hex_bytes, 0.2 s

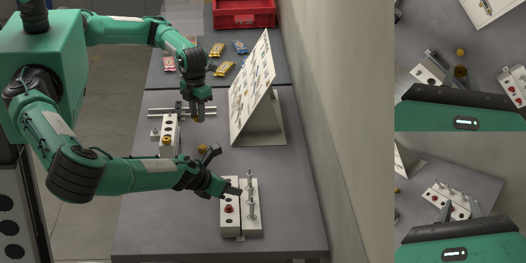R 40 1037 1461, 62 60 50, 62 0 -78, 42. L -52 1052 1892, 1 100 0, 64 0 -77, 28. Base. Camera 1195, -3 51 86, 100 5 0

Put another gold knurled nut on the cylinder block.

8027FC8008008008009E677C60078880680249ED66800800800
